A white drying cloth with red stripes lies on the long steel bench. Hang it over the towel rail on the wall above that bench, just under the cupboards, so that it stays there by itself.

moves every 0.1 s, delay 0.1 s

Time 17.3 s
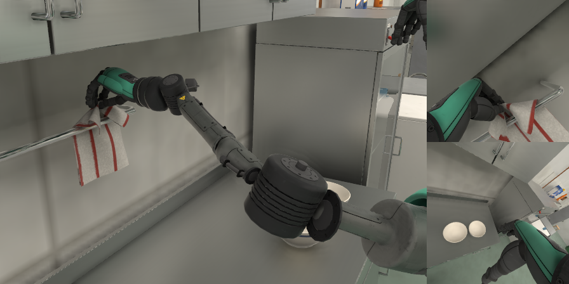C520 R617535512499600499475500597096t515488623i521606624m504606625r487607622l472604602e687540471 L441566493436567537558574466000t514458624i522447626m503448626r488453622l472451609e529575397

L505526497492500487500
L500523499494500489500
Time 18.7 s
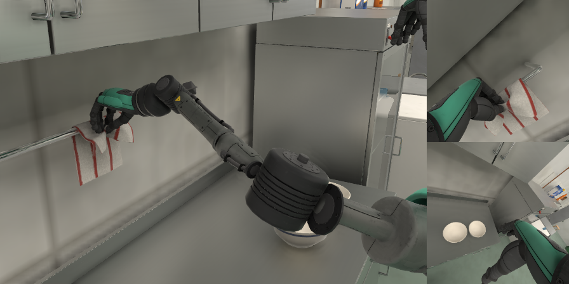C520 R617535512500600499475500597096t515488623i521606624m504606625r487607622l472604602e687540471 L443578491451582529571557459000t514458624i522447626m503448626r488453622l472451609e529573398

hold
hold
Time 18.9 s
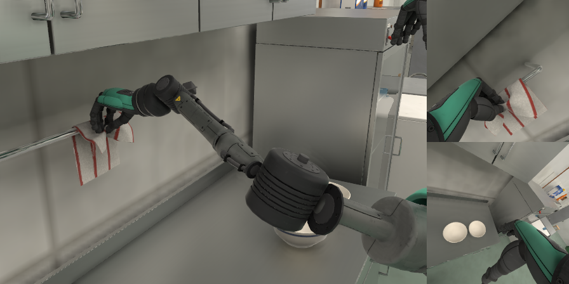C520 R617535512500600499475500597096t515488623i521606624m504606625r487607622l472604602e687540471 L443578491451582529571557459000t514458624i522447626m503448626r488453622l472451609e529573398

hold
hold
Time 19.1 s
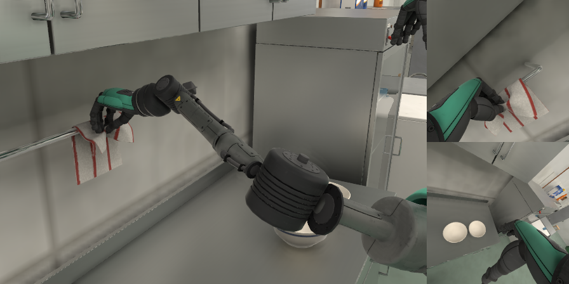C520 R617535512500600499475500597096t515488623i521606624m504606625r487607622l472604602e687540471 L443578491451582529571557459000t514458624i522447626m503448626r488453622l472451609e529573398

hold
hold
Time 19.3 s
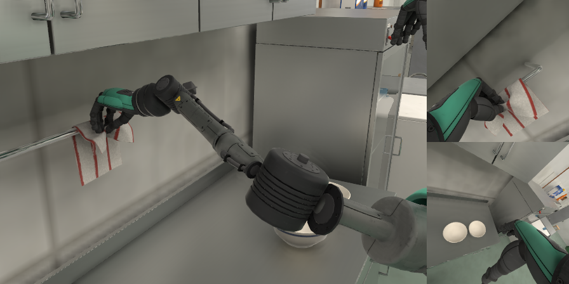C520 R617535512500600499475500597096t515488623i521606624m504606625r487607622l472604602e687540471 L443578491451582529571557459000t514458624i522447626m503448626r488453622l472451609e529573398

hold
hold
